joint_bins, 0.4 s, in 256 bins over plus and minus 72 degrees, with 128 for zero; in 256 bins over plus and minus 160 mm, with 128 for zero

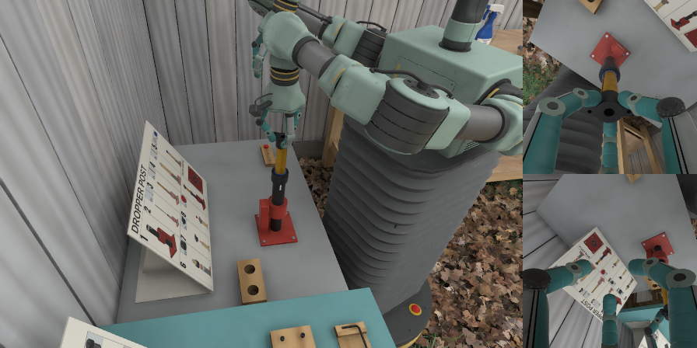R joints 113 63 -70 134 -127 143 101, 355 -303 410, 29 -8 -95, -9 99 -10, 50, tips 0 -33 146, 29 16 146, -29 16 146. L joints 106 0 -85 88 -112 117 9, 421 -94 337, -3 0 -100, 74 -67 -2, 27, tips 0 20 146, 17 -10 145, -22 -12 146. Torso joints 337. Base. Camera 797 452 799, -38 -65 -66, -87 49 3

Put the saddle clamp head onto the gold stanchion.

128 128 128 128 128 128 128 90 128 128 128 128 128 128 128 128 128 134 126 121 128 137 120 49 21 128 126 127 125 129 127 129 129 127 128 128 128 128
